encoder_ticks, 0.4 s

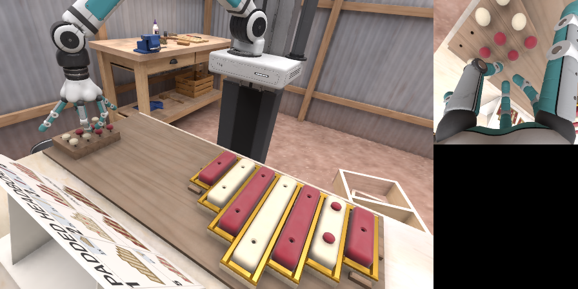R joints 22 50 83 0 48 -109, 635 -230 113, 0 0 -100, 5 100 0, 28, tips 0 -22 147, 110 -36 132, 13 18 147, -13 18 146, -113 -37 129. Torso joints 718. Base. Camera 961 424 474, -73 -41 -54, -54 84 9
2298,2613,2989,2049,2592,806,28,0,-22,147,110,-36,132,13,18,147,-13,18,146,-113,-37,129,718,0,0,2048

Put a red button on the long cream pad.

2340,2672,2889,2046,2628,766,28,0,-22,147,114,-37,128,13,18,147,-13,18,146,-113,-37,130,718,0,0,2048
